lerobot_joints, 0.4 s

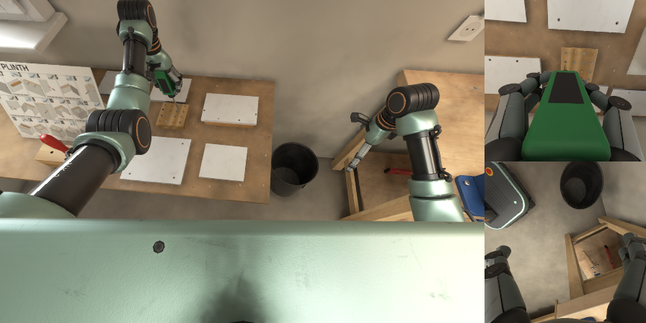R joints 7 34 108 36 -110 41, 444 -381 157, 4 -1 -100, 86 -50 4, 126, tips 0 -90 136, 12 89 137, -12 89 137. L joints 53 3 52 2 -106 -97, 655 268 204, -2 0 -100, 9 100 0, 35, tips 0 26 145, 12 -26 146, -12 -26 146. Torso joints 765. Base. Camera 116 0 744, 42 0 -91, 1 -100 0
{"right_j1.pos": 7.2, "right_j2.pos": 34.2, "right_j3.pos": 108.5, "right_j4.pos": 35.8, "right_j5.pos": -110.0, "right_j6.pos": 40.8, "right_grip.pos": 100, "right_thumb_x.pos": 0.0, "right_thumb_y.pos": -90.2, "right_thumb_z.pos": 135.5, "right_index_x.pos": 11.5, "right_index_y.pos": 88.7, "right_index_z.pos": 137.3, "right_middle_x.pos": -11.5, "right_middle_y.pos": 88.5, "right_middle_z.pos": 137.3, "left_j1.pos": 53.2, "left_j2.pos": 3.3, "left_j3.pos": 51.8, "left_j4.pos": 2.1, "left_j5.pos": -106.1, "left_j6.pos": -97.4, "left_grip.pos": 28, "left_thumb_x.pos": 0.0, "left_thumb_y.pos": 26.2, "left_thumb_z.pos": 144.9, "left_index_x.pos": 11.5, "left_index_y.pos": -26.1, "left_index_z.pos": 146.2, "left_middle_x.pos": -11.5, "left_middle_y.pos": -25.6, "left_middle_z.pos": 146.4, "t1.pos": 765.2, "forward.pos": 0.0, "left.pos": 0.0, "turn_left.pos": 0.0}

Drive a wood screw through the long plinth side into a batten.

{"right_j1.pos": 7.1, "right_j2.pos": 34.3, "right_j3.pos": 108.5, "right_j4.pos": 35.9, "right_j5.pos": -110.0, "right_j6.pos": 40.8, "right_grip.pos": 100, "right_thumb_x.pos": 0.0, "right_thumb_y.pos": -90.2, "right_thumb_z.pos": 135.6, "right_index_x.pos": 11.5, "right_index_y.pos": 88.7, "right_index_z.pos": 137.4, "right_middle_x.pos": -11.5, "right_middle_y.pos": 88.4, "right_middle_z.pos": 137.5, "left_j1.pos": 52.9, "left_j2.pos": 3.4, "left_j3.pos": 50.2, "left_j4.pos": 2.1, "left_j5.pos": -104.1, "left_j6.pos": -97.5, "left_grip.pos": 16, "left_thumb_x.pos": 0.0, "left_thumb_y.pos": -17.0, "left_thumb_z.pos": 119.7, "left_index_x.pos": 11.5, "left_index_y.pos": 5.9, "left_index_z.pos": 134.0, "left_middle_x.pos": -11.5, "left_middle_y.pos": 11.4, "left_middle_z.pos": 128.4, "t1.pos": 765.3, "forward.pos": 0.0, "left.pos": 0.0, "turn_left.pos": 0.0}
